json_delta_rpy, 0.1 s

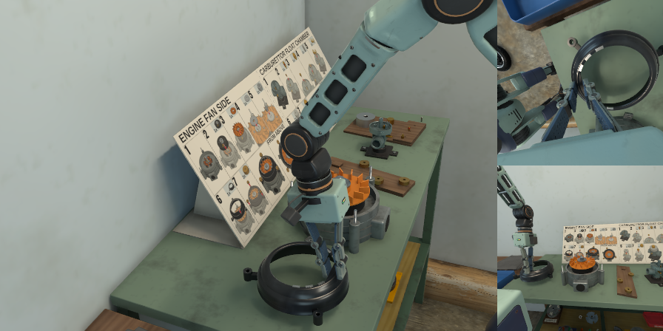R 397 129 95, -19 0 -98, 98 1 -19, 16. Base. Camera 139 925 807, 41 -76 -50, -90 -44 -6

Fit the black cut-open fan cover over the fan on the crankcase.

{"arm": {"position": {"x": 0.5, "y": -4.7, "z": 18.9}, "grip": 0.00}}
